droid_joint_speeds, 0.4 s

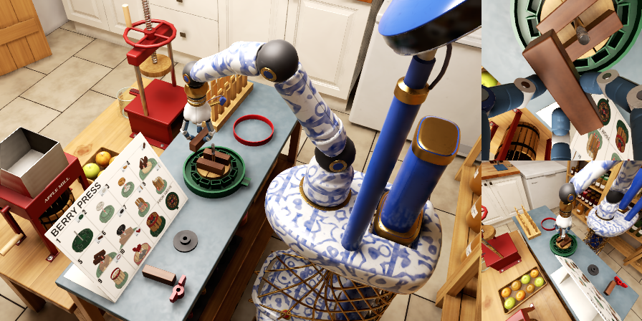R joints -26 28 -34 105 19 52 -132, 511 -12 205, 3 -1 -100, -42 91 -2, 32, tips 0 -23 146, 23 13 147, -20 10 145. Torso joints 579. Base. Camera -25 831 1164, 28 -62 -74, -91 -42 1

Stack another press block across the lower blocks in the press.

[0.04, -0.34, 0.04, 0.66, -0.14, -0.39, -0.30, 0.88, 0.000, 0.000, 0.000, 0.000, 0.000, 0.000, 0.000, 0.000, 0.000, 0.000, 0.000, 0.000, 0.000]
